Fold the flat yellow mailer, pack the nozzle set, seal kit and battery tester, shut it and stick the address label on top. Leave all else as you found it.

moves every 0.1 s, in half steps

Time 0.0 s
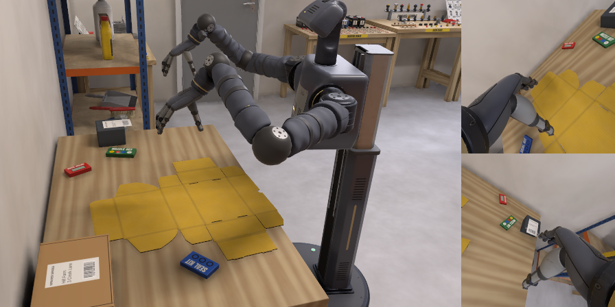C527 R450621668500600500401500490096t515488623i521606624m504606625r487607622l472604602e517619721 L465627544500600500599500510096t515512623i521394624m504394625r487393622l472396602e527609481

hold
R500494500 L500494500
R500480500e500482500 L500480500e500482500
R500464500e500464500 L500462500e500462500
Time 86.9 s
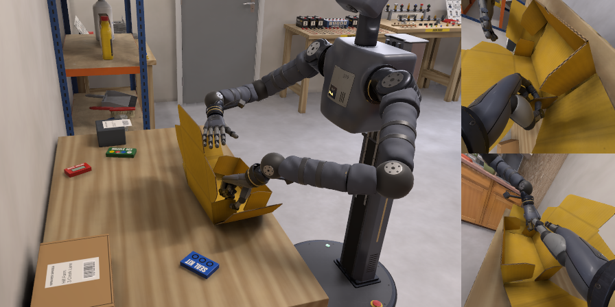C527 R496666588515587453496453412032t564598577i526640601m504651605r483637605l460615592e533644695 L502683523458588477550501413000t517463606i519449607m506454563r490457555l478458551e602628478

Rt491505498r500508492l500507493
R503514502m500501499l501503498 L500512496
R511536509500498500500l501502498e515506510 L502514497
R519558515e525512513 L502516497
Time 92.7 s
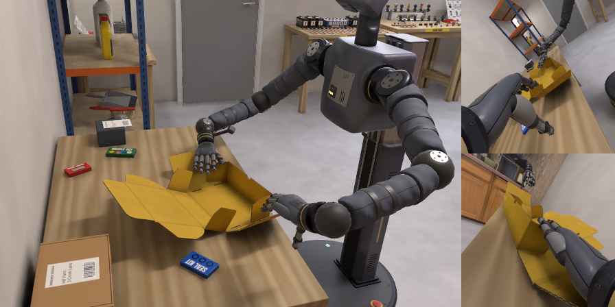C527 R489692586517586452496452412028t556604574i527643597m504650606r482645597l460624584e535653683 L538659471480591537542542419096t515511623i521399626m504398625r487397623l472404606e620617471

Rt501497504 Ll500494496
Rt502496504 Li500497499
hold
hold
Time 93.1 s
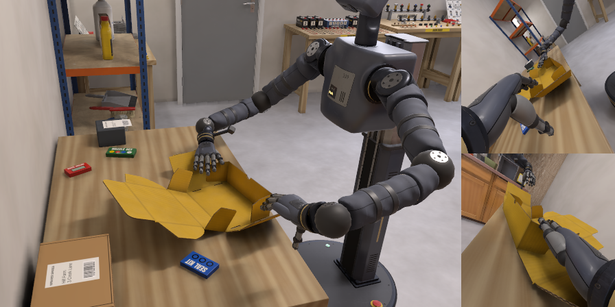C527 R489692586517586452496452412028t555604574i527643597m504650606r482645597l460624584e535653683 L538659471480591537542542419096t515512623i521395625m504394626r487393621l472399604e620617471

Rt504497503
Rt505496503
hold
Rt502497503
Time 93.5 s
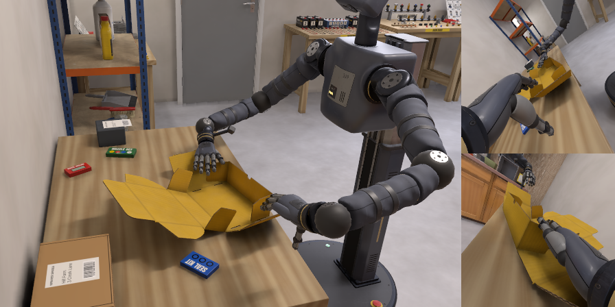C527 R489692586517586452496452412028t557603574i527643597m504650606r482645597l460624584e535653683 L538659471480591537542542419096t515512623i521395624m504394626r487393621l472399604e620617471

hold
Rt499498504
hold
Rt498498504
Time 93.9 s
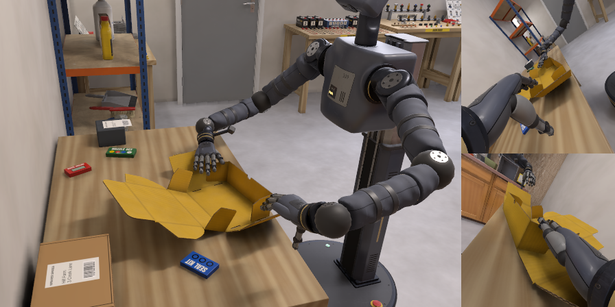C527 R489692586517586452496452412028t555604574i527643597m504650606r482645597l460624584e535653683 L538659471480591537542542419096t515512623i521395624m504394626r487393621l472399604e620617471

Rt500498504
Rt500498504
Rt500498504
Rt499498504
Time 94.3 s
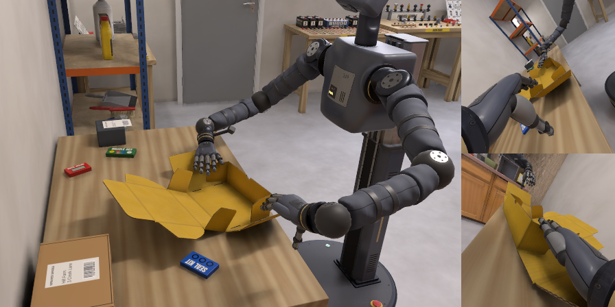C527 R489692586517586452497452412027t553605575i527643597m504650606r482645597l460624584e535653683 L538659471480591537542542419096t515512623i521395624m504394626r487393621l472399604e620617471

hold
hold
Rt501497503
hold
Rt501497503
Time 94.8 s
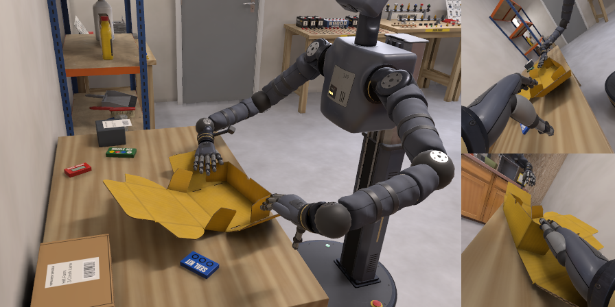C527 R489692586517586452497452412027t551605574i527643597m504650606r482645597l460624584e535653683 L538659471480591537542542419096t515512623i521395624m504394626r487393621l472399604e620617471

Rt500498503
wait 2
Rt500499503
Rt499499503m500499500
Rt498499503m500503496
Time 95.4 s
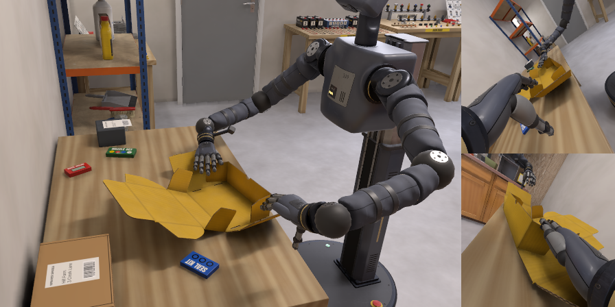C527 R489692586517586452497452412026t551605575i527643597m504650607r482645597l460624584e535653683 L538659471480591537542542419096t515512623i521395624m504394626r487393621l472398604e620617471

hold
hold
hold
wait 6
L503502502t500497501i500502501m500502500r500503500l500499500
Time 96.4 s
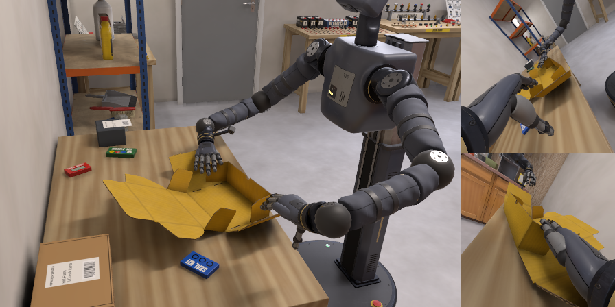C527 R489692586517586452497452412026t549606574i527643597m504650606r482645597l460624584e535653683 L538659471480591537542542419096t515512623i521395624m504394626r487393621l472398604e620617471

L506504506503498499500t500495502i500504501m500504500r500505500l500501501
L508504505503496499500i500504501r500506500
L508504505502494501500t500494501i500505501m500504500r500505500l500503502
L508504505502494501500i500504500m500504500r500504500l500503501
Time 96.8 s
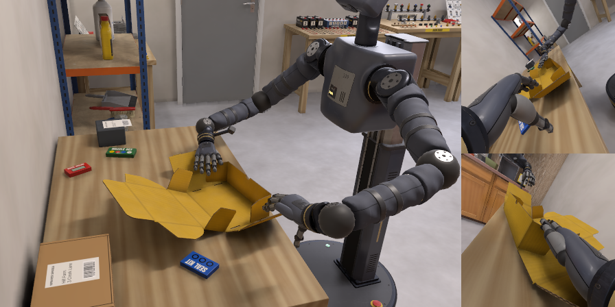C527 R489692586516586452497452412026t549606574i527643597m504650606r482645597l460624584e535653683 L539660472479590538544543421093t515507625i521400626m504398626r487399621l472400605e624616470

L507506507503496502500t500496500i500504500m500504500r500506500l500504502
L508506505503496502500t500497500i500503500m500504500l500502501
L508506505502496501500t500496500i500503500m500504500r500506500l500502501
L508504505502496501500t500496500i500503500m500504500l500503501
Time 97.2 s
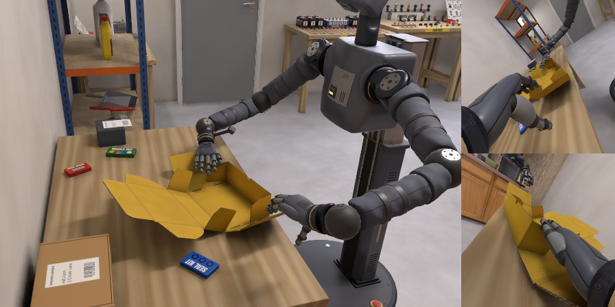C527 R489692586516586452497452412026t549606574i527643597m504650606r482645597l460624584e535653683 L541661474477589539546545423083t515502625i521405626m504403626r487405621l472403606e628615470

L508504505502496501500i500503500m500504500r500505500l500505502
L507504504502496501500t500497500i500503500m500504500
Rt499499502 L507504504502496501500t500497500i500503500m500504500r500506500l500503501
L507504507502496501500t500497500i500503500m500505500r500504500
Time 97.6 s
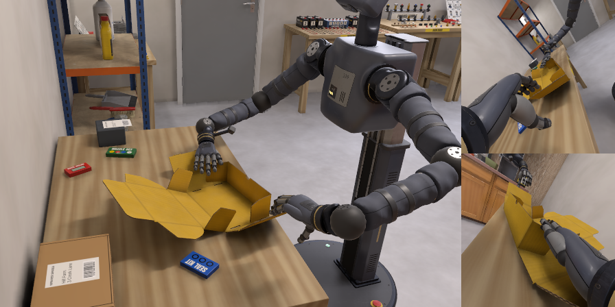C527 R489692586517586452497452412026t549606574i527643597m504650606r482645597l460624584e535653683 L543661475475589539547546425075t515498625i521408626m504407626r487410621l473410609e632614470

L507506507502496501500t500497500i500507500m500505500r500506500l500504500
L508506505502496501500t500497500i500503500m500505500l499502500
L507508507504496500500t500493500i500506500m500505500r500505500l499500499
L507508507504496500500t500492500i500503500m500505500
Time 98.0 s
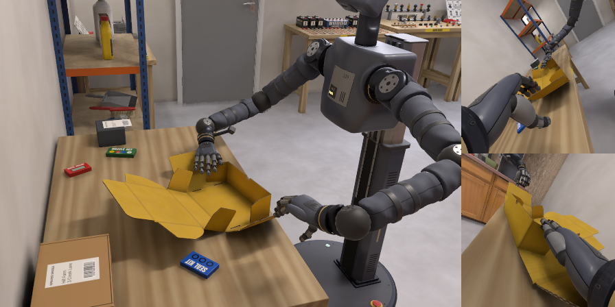C527 R489692586516586452497452412026t549606574i527643597m504650606r482645597l460624584e535653683 L545662477473588539549548427065t515494625i521414626m504414626r487416621l473418611e635612470

L507510507502496501500i500507500m500505500r500505500l499492498
L507512507502496501500t500497500i500504500m500505500r500504500
L506518509502496501500t500497500i500504500m500505500r500505500
Rt500498503 L502526511502496501500t500497500i500505500m500506500r500504500
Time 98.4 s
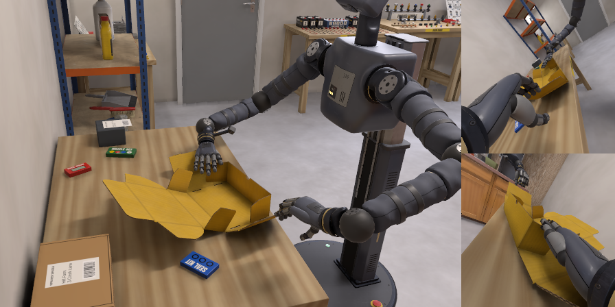C527 R489692586516586452497452412026t549606574i527643597m504650606r482645597l460624584e535653683 L547665479471587540551549430053t515488625i521420626m504420626r487422621l472410609e637611470

L500536514502496501500t500496500i500505500
L495548516t500496500
L491552514t500499500
L493536507t500494499i500504499m500502499
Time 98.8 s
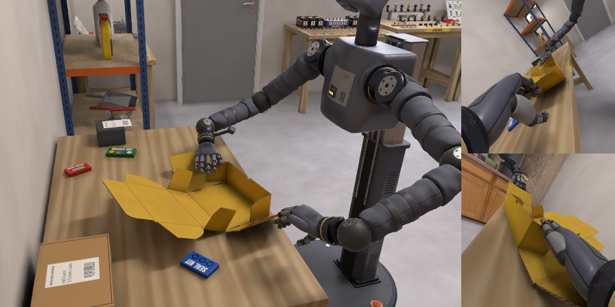C527 R489692586516586452497452412026t548606574i527643597m504650606r482645597l460624584e535653683 L546674482470586540552550431044t515483625i521424626m504424626r487424621l472410609e637615471

Rt500498504 L496514502t500498500i500501500m500500499l500506501
Ll500512500
L500500500i500498500m500499500
hold
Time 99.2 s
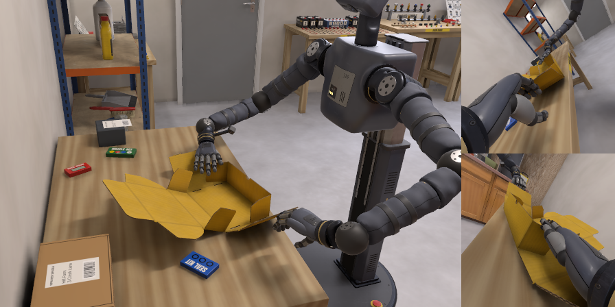C527 R489692586516586452497452412026t549606574i527643597m504650606r482645597l460624584e535653683 L546675482470587540552550431041t515481625i521425626m504425625r487424621l472421609e636616471

Ll500502500
R504504498 L500486496
R502486497 L503462492
R502468497 L498434492497500501500
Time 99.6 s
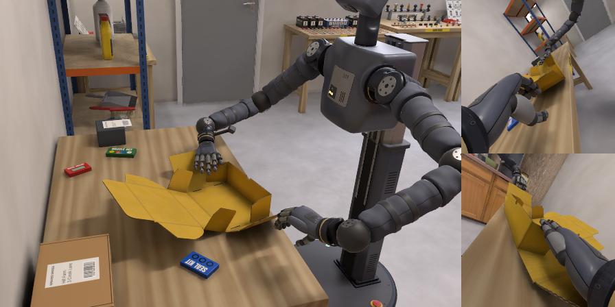C527 R489691585517587453497453412027t549605577i527643597m504650606r482645597l460624584e535653684 L546672481470587540552550431042t515482625i521425625m504424625r487424621l472423609e637614471

R500454496 L485412498493500500500
R502440489503498502500t506500498 L464412512487500499500
R503428476507494504500t506500497 L436428530479500499500e477490495
R506432461510488506500t506500497 L415452543473500497500
